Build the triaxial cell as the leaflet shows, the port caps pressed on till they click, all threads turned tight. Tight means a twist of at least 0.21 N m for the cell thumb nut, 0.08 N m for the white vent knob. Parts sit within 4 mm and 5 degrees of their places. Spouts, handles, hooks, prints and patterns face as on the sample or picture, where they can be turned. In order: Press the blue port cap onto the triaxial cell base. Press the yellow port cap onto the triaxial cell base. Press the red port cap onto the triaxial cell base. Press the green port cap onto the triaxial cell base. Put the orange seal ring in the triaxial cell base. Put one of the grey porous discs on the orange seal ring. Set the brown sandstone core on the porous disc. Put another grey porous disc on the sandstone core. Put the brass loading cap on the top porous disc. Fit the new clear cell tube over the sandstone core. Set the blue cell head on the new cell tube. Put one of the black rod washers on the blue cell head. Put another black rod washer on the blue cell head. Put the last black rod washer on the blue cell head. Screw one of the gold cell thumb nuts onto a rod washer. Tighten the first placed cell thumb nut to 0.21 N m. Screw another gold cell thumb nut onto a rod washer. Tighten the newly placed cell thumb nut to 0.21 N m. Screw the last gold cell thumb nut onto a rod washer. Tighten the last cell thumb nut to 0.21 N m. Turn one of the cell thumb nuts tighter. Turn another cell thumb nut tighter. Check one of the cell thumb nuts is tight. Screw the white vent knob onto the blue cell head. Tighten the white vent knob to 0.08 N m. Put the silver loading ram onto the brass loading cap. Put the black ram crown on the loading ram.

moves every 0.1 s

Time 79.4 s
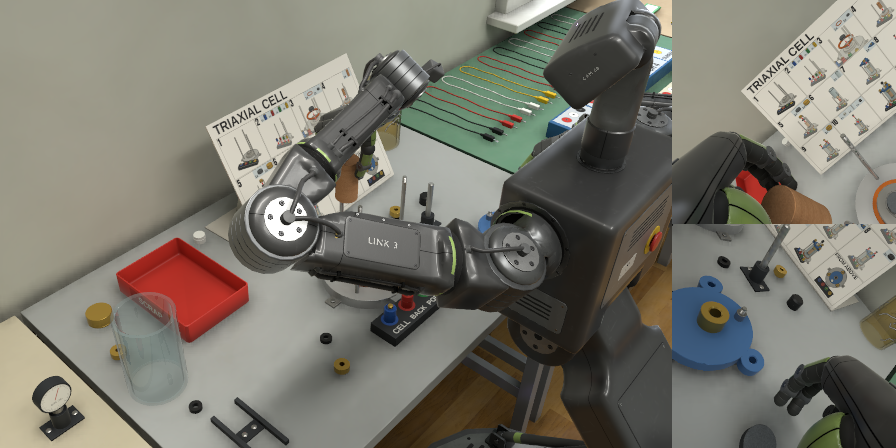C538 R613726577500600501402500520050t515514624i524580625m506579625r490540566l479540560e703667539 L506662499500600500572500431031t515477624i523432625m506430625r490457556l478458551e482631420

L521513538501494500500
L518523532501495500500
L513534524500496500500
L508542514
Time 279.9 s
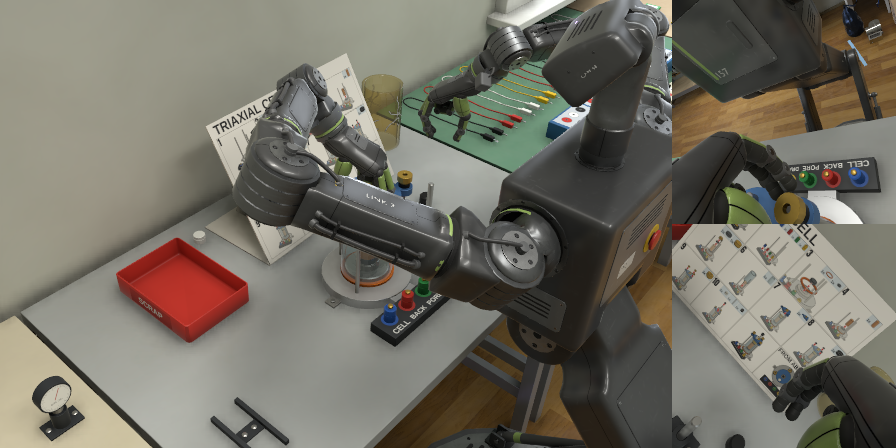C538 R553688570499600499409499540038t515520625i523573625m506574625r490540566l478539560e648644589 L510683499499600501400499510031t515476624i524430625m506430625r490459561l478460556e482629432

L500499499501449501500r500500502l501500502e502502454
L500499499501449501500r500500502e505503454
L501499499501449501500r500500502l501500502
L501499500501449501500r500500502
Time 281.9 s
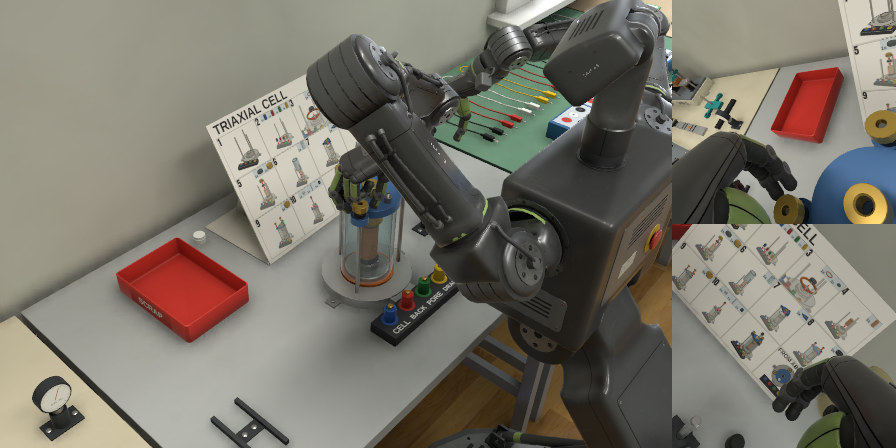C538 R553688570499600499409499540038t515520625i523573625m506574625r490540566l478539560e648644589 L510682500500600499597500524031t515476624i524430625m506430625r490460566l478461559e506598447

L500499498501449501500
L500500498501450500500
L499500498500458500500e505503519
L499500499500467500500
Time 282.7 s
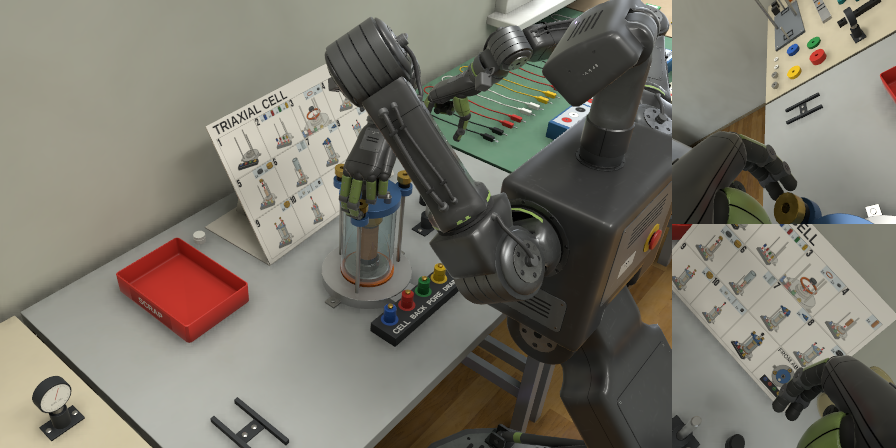C538 R553688570499600499409499540038t515520625i523573625m506574625r490540566l478539560e648644589 L510683500501600499541500591031t515476624i524430625m506430625r490460566l478461559e510600459

L499499499500502500500t500495500i500504500m500504500
L499499499500503500500
L499499499500507500500m500504500
L500499499501513500500t500501500i500504500m500499500
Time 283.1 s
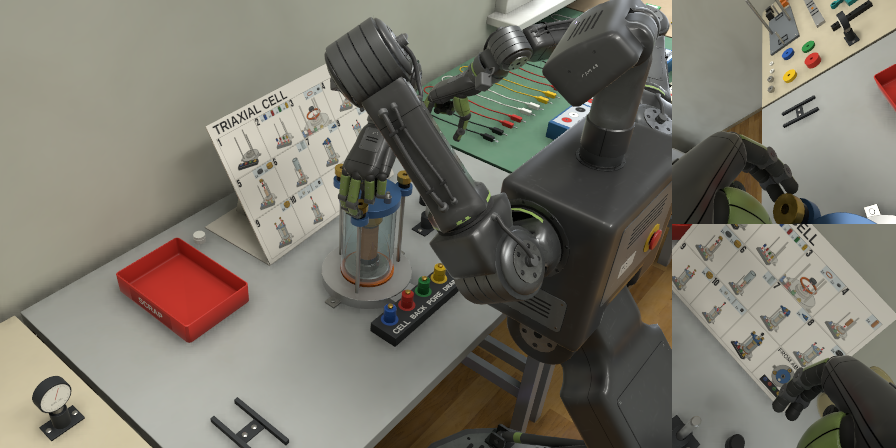C538 R553688570499600499409499540038t515520625i523573625m506574625r490540566l478539560e648644589 L510682500501600499546500589024t515473624i524434625m506433625r490460566l478461559e510600459

L500499499501521499500
L500499499500529498500i500504500
L500499499500537498500t501495499i499501499m500503499
L501500499500542499500t502482495i499507498m500509497r500499498l501500498e494497478
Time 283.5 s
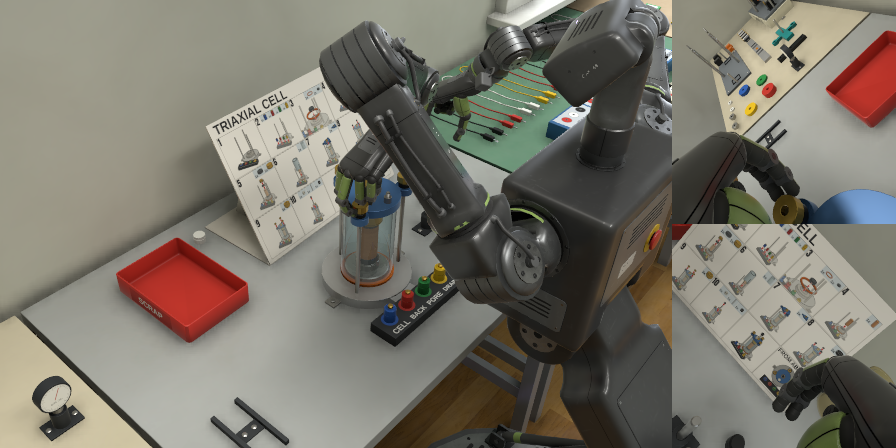C538 R553688570499600499409499540038t515520625i523573625m506574625r490540566l478539560e648644589 L510682500502600499579499561024t515473624i524437625m506433625r490460566l478461559e508599454

L501500499500544499500t503470489i498513496m499514495r500500497
L501499498500544498500t502466485i498516494m499516493l501500497
L500499498500544498500t500468486r500500497
L500499498500544498500i497516494m500516493r500500497l501500498e481511462
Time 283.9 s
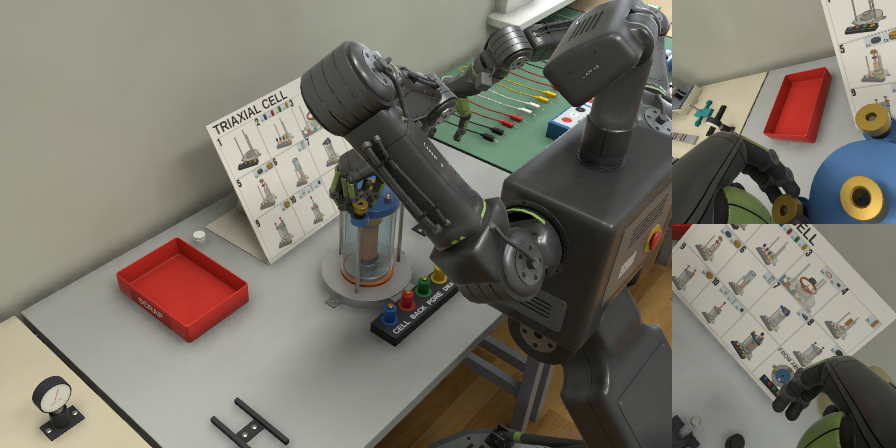C538 R553688570499600499409499540038t515520625i523573625m506574625r490540566l478539560e648644589 L510683500503600497600497499016t520468623i524439624m505435624r490460563l479460557e502601441

L500499498500544498500t497469486l501500498
L500499498500544499500t496469486i497514495r500500497l500500498
L500499498500544498500
L500499498500543498500t495469486r500499497l500500498e481534455
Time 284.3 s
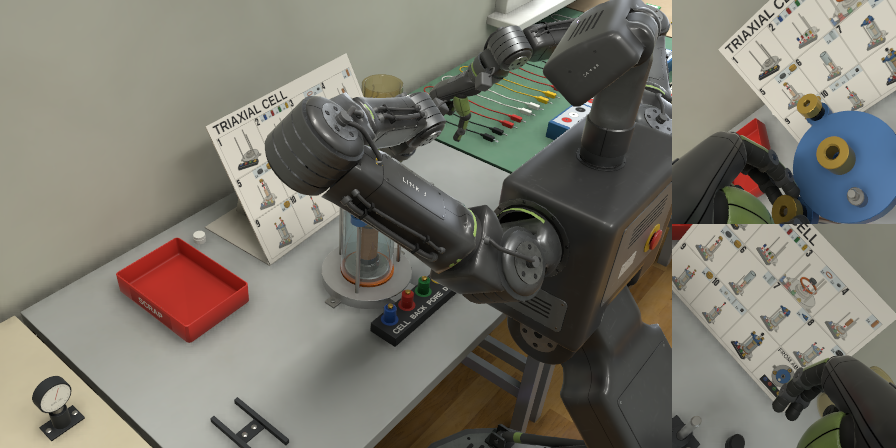C538 R553688570499600499409499540038t515520625i523573625m506574625r490540566l478539560e648644589 L511683500502600495577496437016t520469624i524439624m505436624r490460559l479460554e493611422

L499499498500541498500
L499499498500537498500
L499499498500531498500t493469486r500499498l500499499e493525476
L499499498500525498500
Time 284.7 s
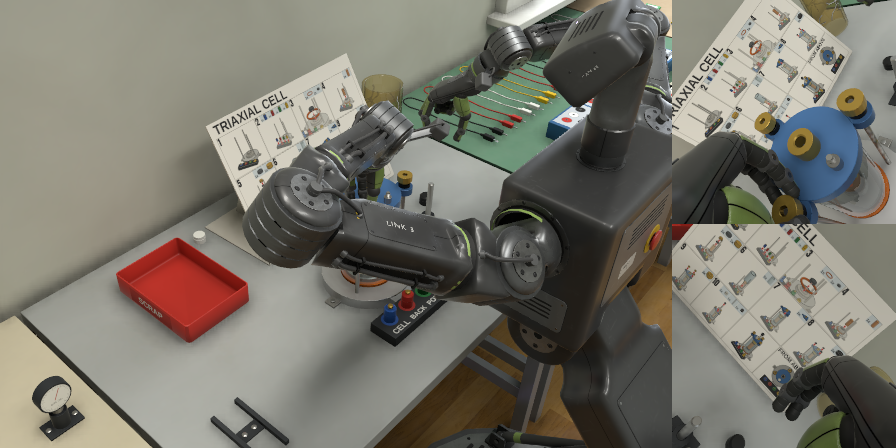C538 R553688570499600499409499540038t515520625i523573625m506574625r490540566l478539560e648644589 L511683499500600496532496405016t520469624i524439624m505436624r490459557l479460553e488623409

L499499499500516498500
L498499499500509498500t492469486m501515494r500498499l500499499
L498499499499505499500
L499499499499504499500
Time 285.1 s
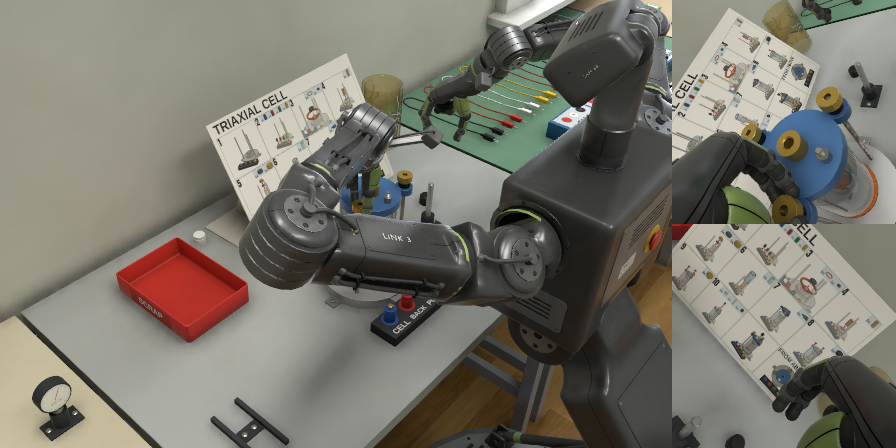C538 R553688570499600499409499540038t515520625i523573625m506574625r490540566l478539560e648644589 L511682499500600496515496401017t520469624i524439624m506435624r490457556l478459551e487627406

L499499499499504499500t491469486
L498499499500504499500
L498499499500504499500
L498499499499504499500t491468485i498513495
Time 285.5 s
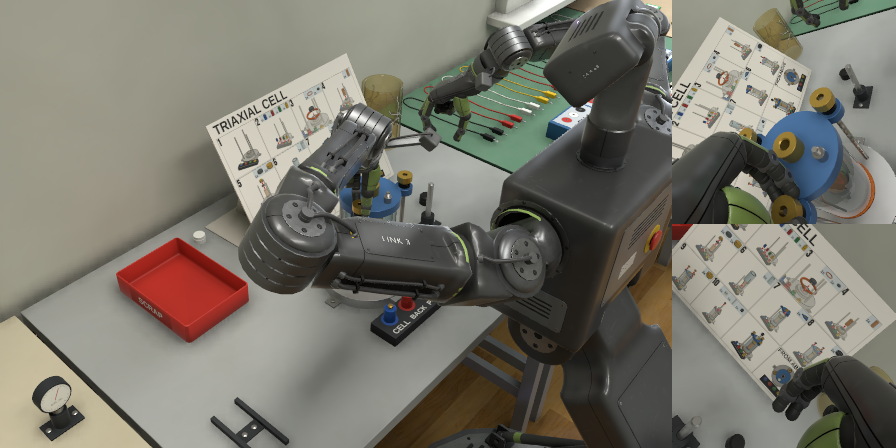C538 R553688570499600499409499540038t515520625i523573625m506574625r490540566l478539560e648644589 L511682499500600496508496400017t518469624i524439624m506435624r490457556l478459551e487629405

L498499500499504499500
L498499500499504499500
L498499500499504499500
L498499500499504499500
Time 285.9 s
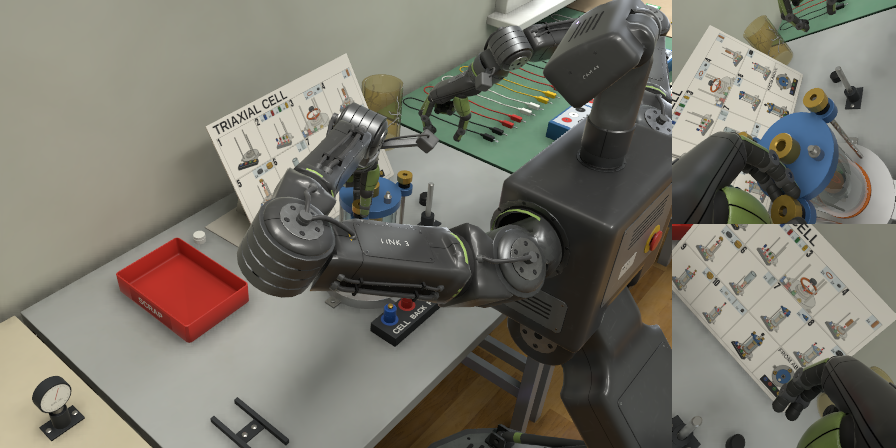C538 R553688569499600499409499540038t515520625i523573625m506574625r490540566l478539560e648644589 L511682499500600496501496400017t518469624i524440624m506435624r490457556l478459551e486630405

L498499500499505499500
L498499500499505499500t491469485
L498499500500504499500
L498499500500504499500
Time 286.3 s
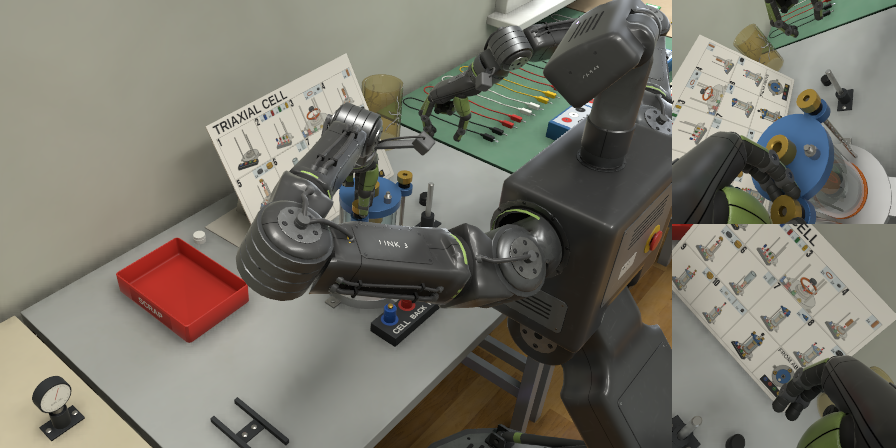C538 R553688570499600499409499540038t515520625i523573625m506574625r490540566l478539560e648644589 L511682499500600496494496400017t517469624i524440624m506435624r490457556l478459551e486631405

L497499500499504499500e500499501
L499500500500499500500
Lt491469485i498511496
L499499500
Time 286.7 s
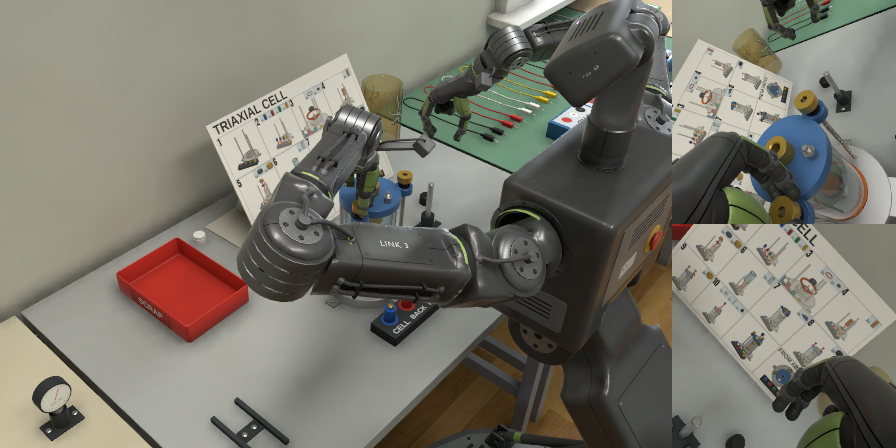C538 R553688569499600499409499540038t515520625i523573625m506574625r490540566l478539560e648644589 L511683499499600497493497400017t515469624i524441624m506434625r490457556l478459551e486631405

hold
Li498509497m499518493
L498499500499501499500
L498499500499504499500
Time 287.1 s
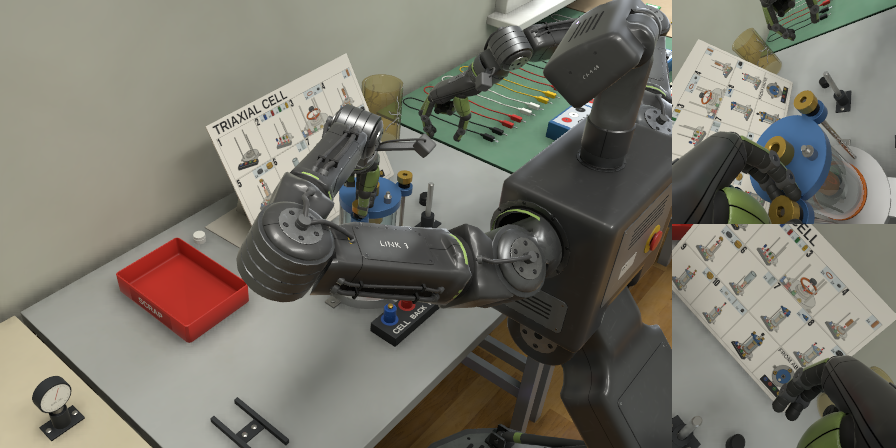C538 R553688569499600499409499540038t515520625i523573625m506574625r490540566l478539560e648644589 L512682499499600497492497400016t514469623i524442624m506434625r490457556l478459551e486631405

L498499500499507499500
L498499500499509499500t494469486i498508497m500519492
L497499501499509499500
L498499501499509499500
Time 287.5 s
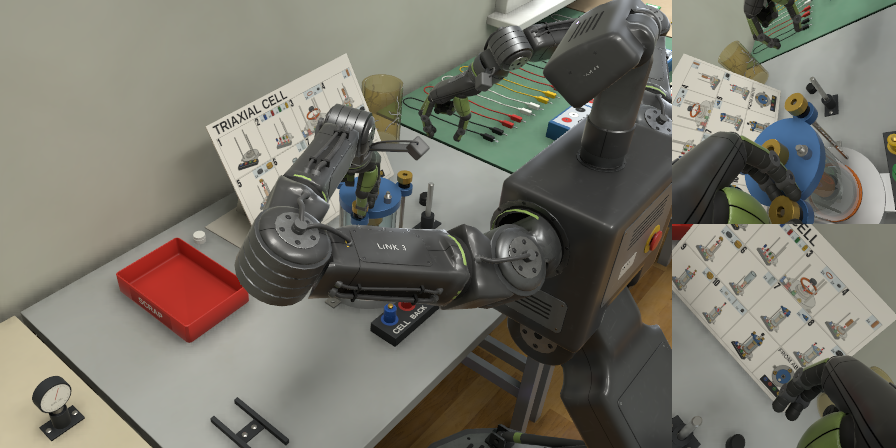C538 R553688569499600499409499540038t515520625i523573625m506574625r490540566l478539560e648644589 L512682499499600497480497402016t514469623i524442624m505434625r490457556l478459551e486632405

L498499501499509499500
L498499501499509498500
L498499501499509498500
L498499501499509499500
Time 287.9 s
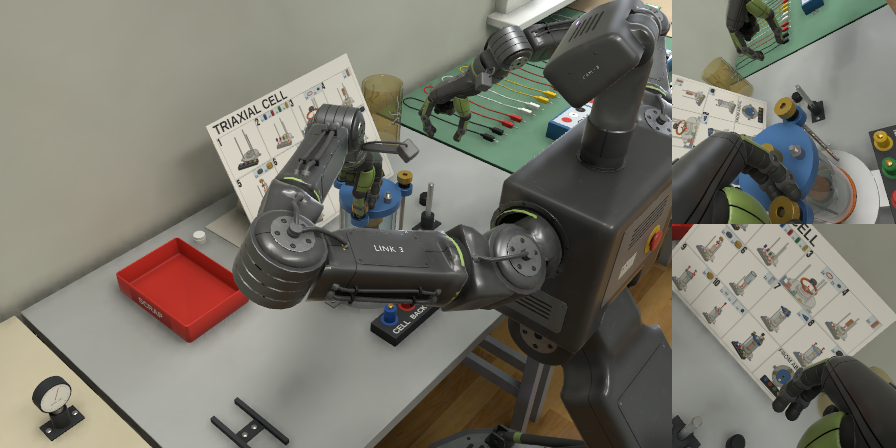C538 R553688569499600499409499540038t515520625i523573625m506574625r490540566l478539560e648644589 L511682498499600497467497406016t514469623i524442624m505434625r490457556l478459551e485634406

L498499501499510499500
L498499501499510499500
L498499501499509499500
L498499501499509499500
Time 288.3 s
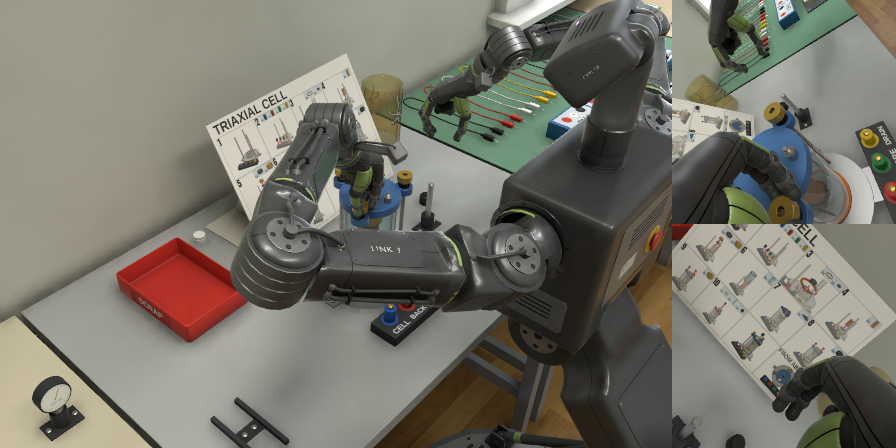C538 R553688569499600499409499540038t515520625i523573625m506574625r490540566l478539560e648644589 L511683498499600497454496411016t514469623i524442624m505434625r490457556l478459551e483636407

L498499502499509499500
hold
hold
L500500500500500500500
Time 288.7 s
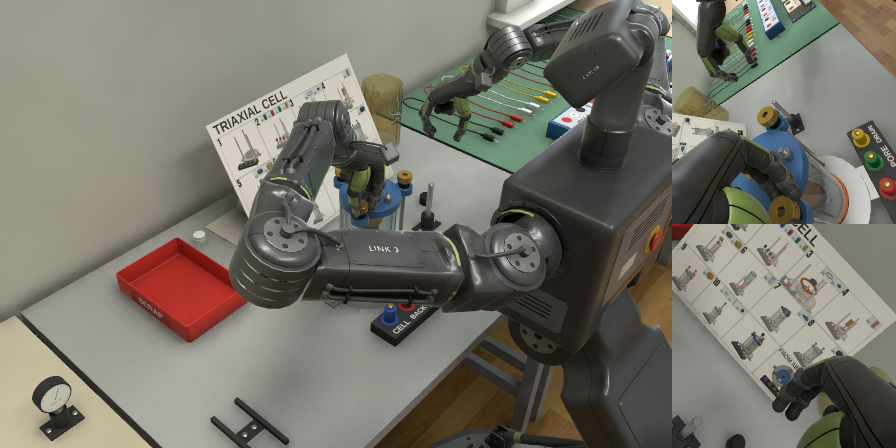C538 R553688569499600499409499540038t515520625i523573625m506574625r490540566l478539560e648644589 L511683498499600497448496415016t514469624i524442624m505434625r490457556l478459551e483636408

hold
hold
Lm500519491
hold
L500499500500500500500
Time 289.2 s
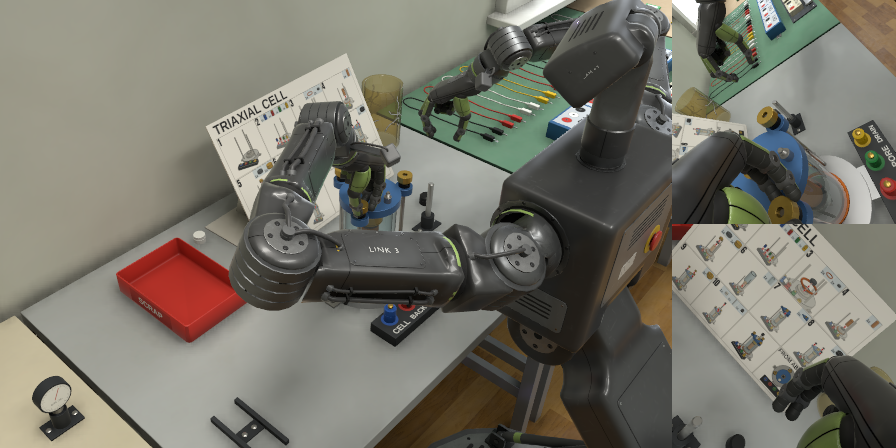C538 R553688569499600499409499540038t515520625i523573625m506574625r490540566l478539560e648644589 L511683498498600498448497415016t514469623i524442624m504434624r490457556l478459551e483637407

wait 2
Lm501520491
Lt497480492i499504498m501514494
Lt499495499i500501500m500504499
Lt500501500i500498500m500499500
Lt499503500i500497500m500497500
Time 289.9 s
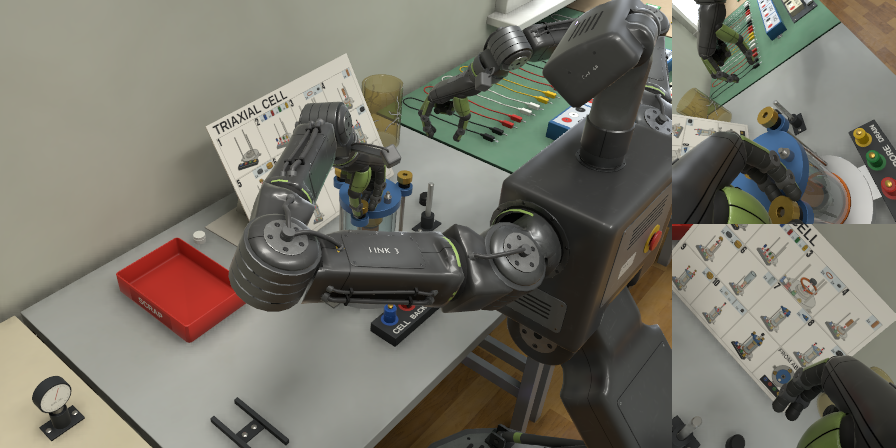C538 R553688570499600499409499540038t515520625i523573625m506574625r490540566l478539560e648644589 L511682498498600498448497415018t515470624i525441624m504433625r490457556l478459551e483637407

Lt499507499i500492500m500493500r500501501l500500501
Lt499510500i501487501m501490500r500502504
Li499487501m501494500l501502505
Lt501504501i499493501m502500501r500501507l501501503
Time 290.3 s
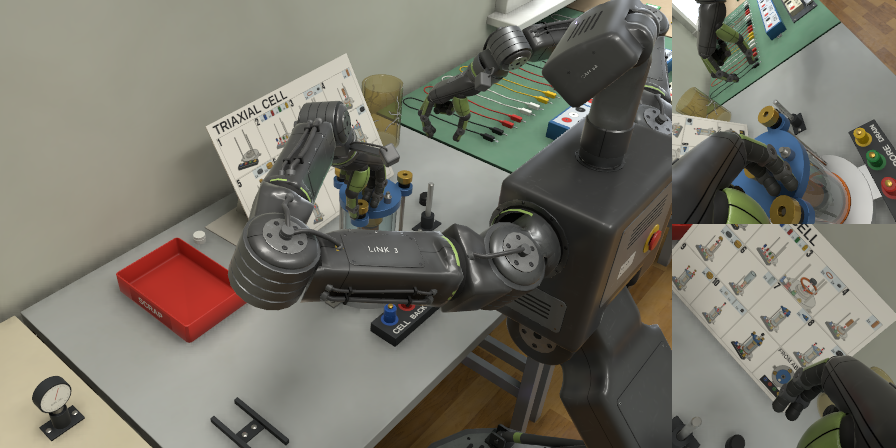C538 R553688570499600499409499540038t515520625i523573625m506574625r490540566l478539560e648644589 L511683498498600498448497415038t514479624i525429625m505424625r490459559l478459553e483637407

Lr500501505l501503504
Lr500501504l501502503
Lm500501500
Lr500500502
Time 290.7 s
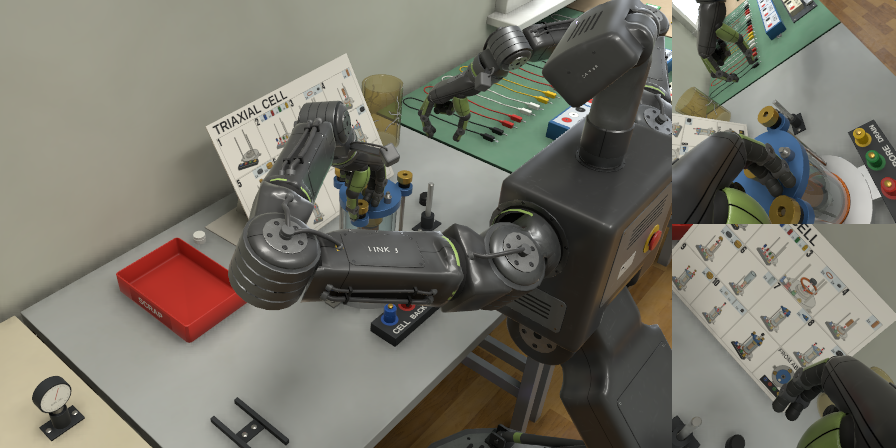C538 R553688570499600499409499540038t515520625i523573625m506574625r490540566l478539560e648644589 L511683498498600497448497415039t515480624i524427625m506426626r491460565l479462558e483637408

Ll500499501
hold
Ll500499501
Ll500500501
Ll500500501
R499498498500498500500
R494496494500494500500 L500499500499500499500
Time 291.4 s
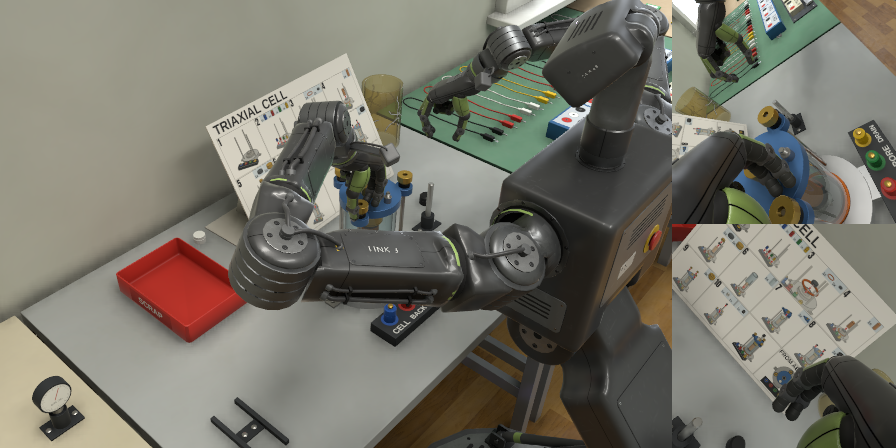C538 R552688569499600499408499538038t515520625i523573625m506574625r490540566l478539560e648644589 L511683498498600497448497415039t515480624i524427625m506426626r491460566l479461559e483637408

R488494488500488500500 L499498501
R480492483499480500500 L499498501499500499500
R474489478499474501500 L500498500
R470488475499470501500 L501497499
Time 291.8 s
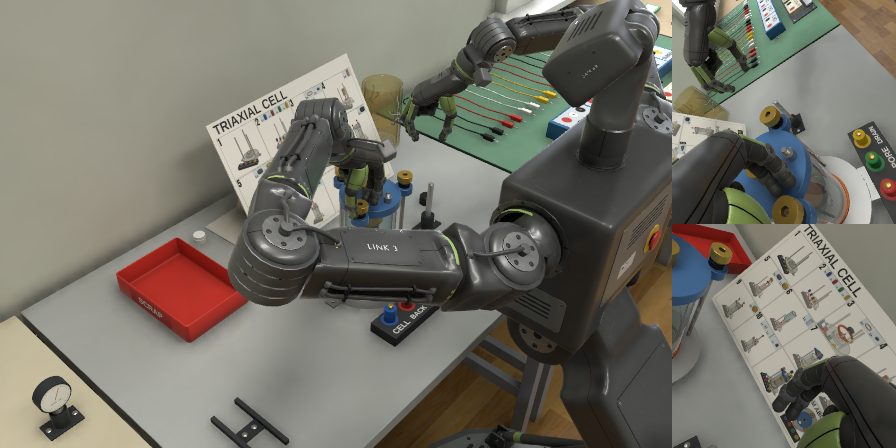C538 R542684561499600498400499507038t515520625i523573625m506574625r490540566l478539560e640642590 L511682499500600496448496415039t515480624i524427625m506426626r491460566l479461559e483636409

R469487473499469501500 L501495499
R469487473499468501500e461493500 L501489499
R469487473499468501500e458497499 L497484497
R469486473499468501500e453502497 L485481493
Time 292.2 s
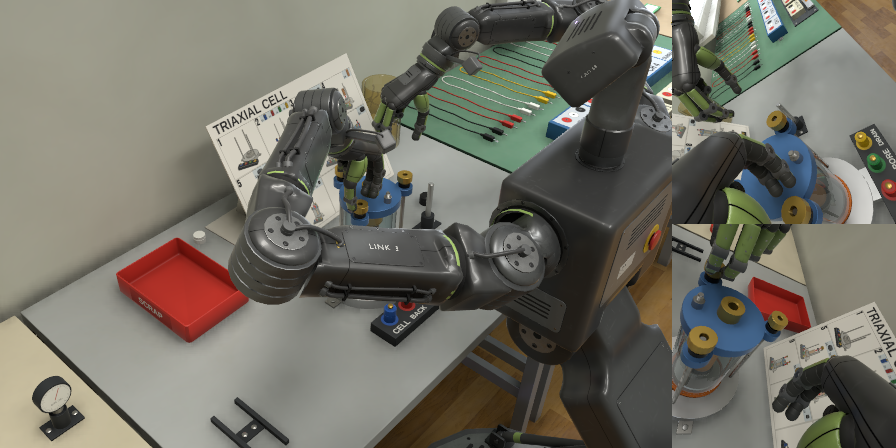C538 R528679549499600497408498460038t515520625i523573625m506574625r490540566l478539560e623640591 L509677498500600496448496415039t515480624i524427625m506426626r491460566l479461559e483635408

R469487473499468500500e450504494 L472484488501500500500
R468487473499468500500 L463498483502500499500
R468487473500468501500 L458511480
R468488473500468501500 L455516480501500499500
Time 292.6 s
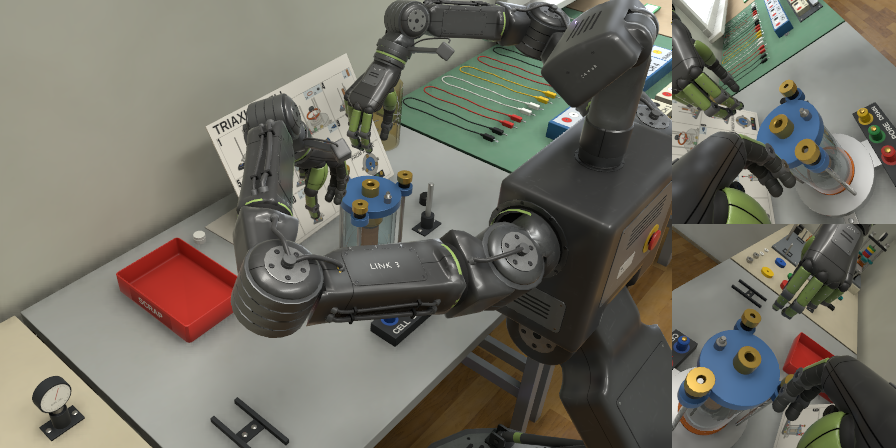C538 R514674537501600497437498422038t515520625i523573625m506574625r490540566l478539560e599642586 L492678490501600498448499415039t515480624i524427625m506426626r491460566l479461559e484641401

R469488474500469500500 L457516481
R471488475500470500500 L461518482501500500500e503509490
R475490478499473501500 L468518486501500500500e502507493
R484499486499482501500 L482516492
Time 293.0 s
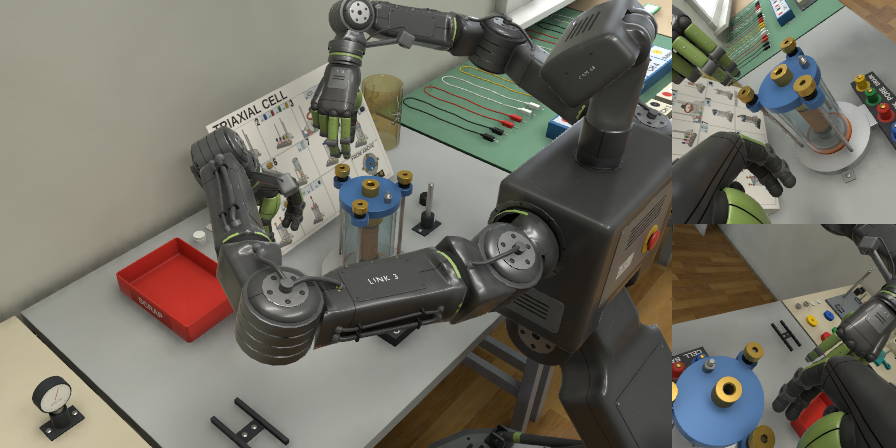C538 R502670525502600496475497403038t515520625i523573625m506574625r490540566l478539560e576643571 L476686483502600500448501415039t515480624i524427625m506426626r491460566l479461559e485646396

R493505494500492500500 L495514498
R500504499500497500500 L502507501
R502501501
hold
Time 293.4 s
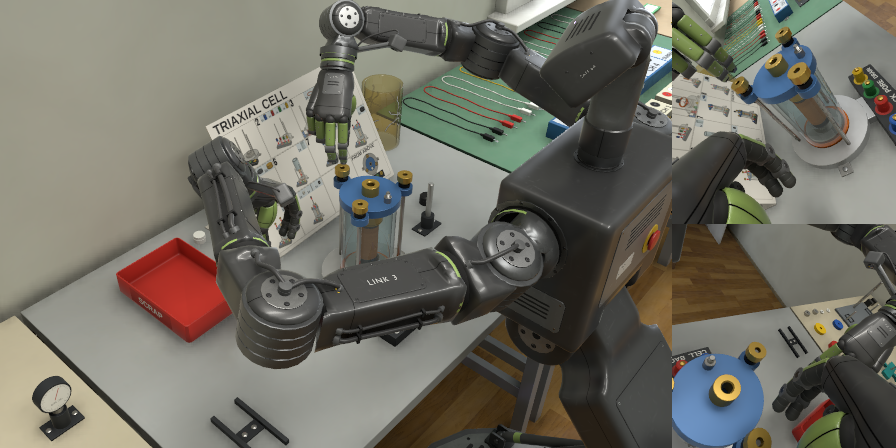C538 R501672525502600497480497402038t515520625i523573625m506574625r490540566l478539560e572644568 L475689483502600500448501415039t515480624i524427625m506426626r491460566l479461559e485648396

hold
hold
hold
R502499501 L502498501
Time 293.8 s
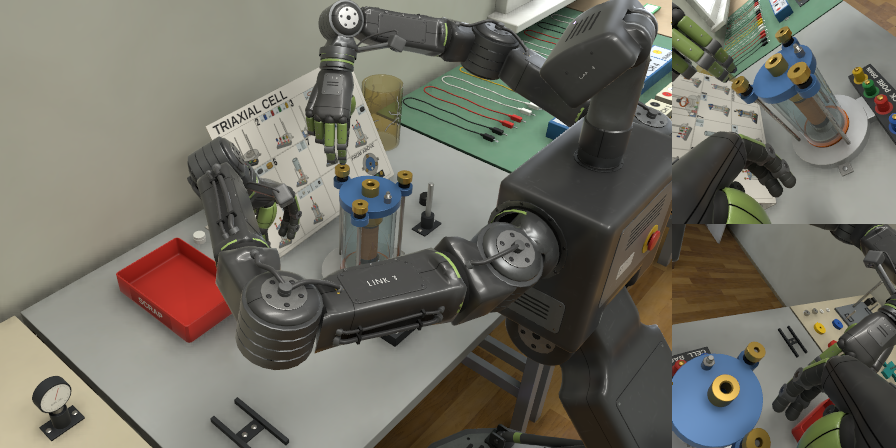C538 R501672525502600497479497402038t515520625i523573625m506574625r490540566l478539560e572644568 L475689483502600500448501415039t515480624i524427625m506426626r491460566l479461559e485648396

R503499502
L502498501
hold
hold
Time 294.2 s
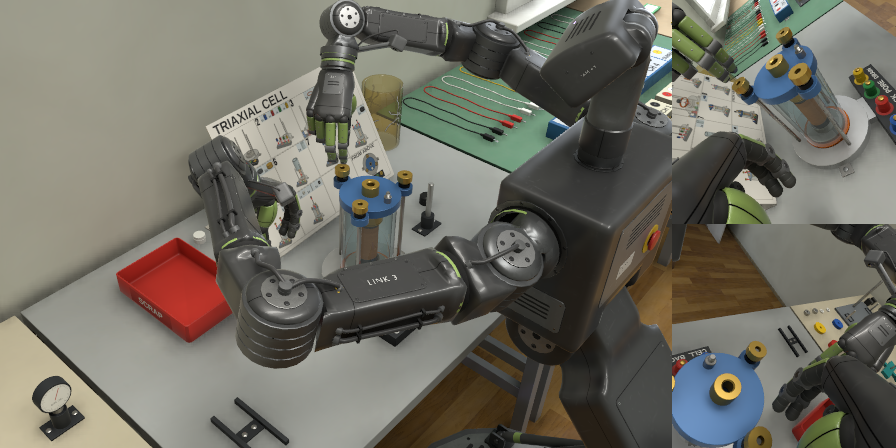C538 R501672525502600497479497402038t515520625i523573625m506574625r490540566l478539560e572644568 L475689483502600500448501415039t515480624i524427625m506426626r491460566l479461559e485648396

R501504500501500501500t500503500i500499500m500498500
R502510499501500503500m500499500e503502504
R502517500501501503500t501508499i500497500m500497500r500500498l500500498
R502520500501501503500t500502499i501500500m500499500r500500499l501500500
